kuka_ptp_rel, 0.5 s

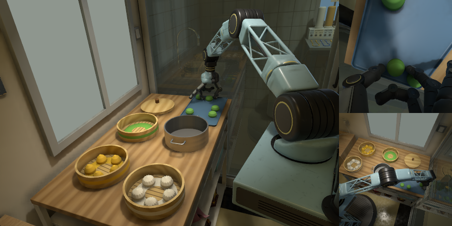R joints 49 62 7 60 -5 57 -79, 677 -621 30, 3 2 -100, 81 58 4, 54, tips 0 -39 176, 30 126 156, 0 38 178, -30 -25 119. Torso joints 486. Camera 11 672 654, 55 -70 -45, -81 -58 -8

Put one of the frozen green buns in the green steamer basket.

PTP_REL {A1 -0.01, A2 0.05, A3 0.00, A4 -0.07, A5 0.00, A6 0.03, A7 0.01}
GRIP(44.6)
SET_thumb({thumb_x 0.0, thumb_y 3.8, thumb_z 0.0})
SET_middle({middle_x 0.0, middle_y -5.2, middle_z -0.6})
